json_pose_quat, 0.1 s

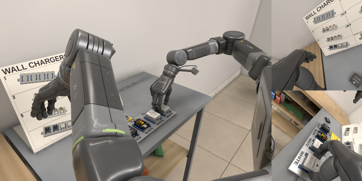R 430 -185 39, 0 1 -100, 28 96 1, 39, tips 15 17 125, 24 71 126, 6 71 125, -10 42 56, -22 42 51. L 567 238 208, 0 0 -100, -100 0 0, 96, tips 15 12 123, 21 -106 124, 4 -106 125, -13 -107 122, -28 -104 102. Base. Camera 232 551 525, 35 -80 -48, -91 -42 3
{"right": {"position": [0.430, -0.185, 0.039], "rotation": [0.001, 0.142, 0.990, 0.005], "gripper": 0.039, "thumb": [0.015, 0.017, 0.125], "index": [0.024, 0.071, 0.126], "middle": [0.006, 0.071, 0.125], "ring": [-0.010, 0.042, 0.056], "little": [-0.022, 0.042, 0.051]}, "left": {"position": [0.567, 0.238, 0.208], "rotation": [0.001, 0.707, -0.707, -0.001], "gripper": 0.096, "thumb": [0.015, 0.012, 0.123], "index": [0.021, -0.106, 0.124], "middle": [0.004, -0.106, 0.125], "ring": [-0.013, -0.107, 0.122], "little": [-0.028, -0.104, 0.102]}, "base": [0.000, 0.000, 0.000]}

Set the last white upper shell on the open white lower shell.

{"right": {"gripper": 0.046, "thumb": [0.015, 0.013, 0.125], "index": [0.024, 0.078, 0.126], "middle": [0.006, 0.077, 0.125], "ring": [-0.011, 0.042, 0.057], "little": [-0.022, 0.041, 0.052]}}
